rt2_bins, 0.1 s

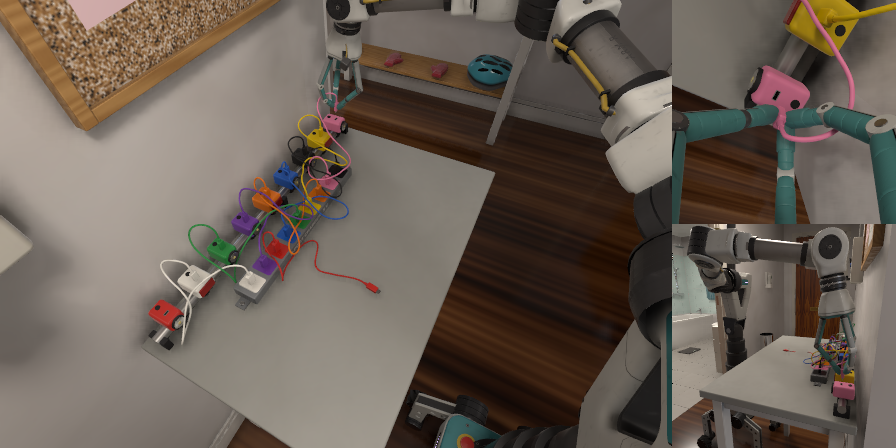R 704 -538 111, 18 1 -98, 98 -2 18, 1, tips 0 -11 197, 3 4 195, -3 4 195. Base. Camera 277 201 681, 32 -53 -79, -88 -47 -4

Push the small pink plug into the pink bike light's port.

0 128 129 125 129 130 128 161 128 128 128 128 128 128 128 128 128 128 128 128
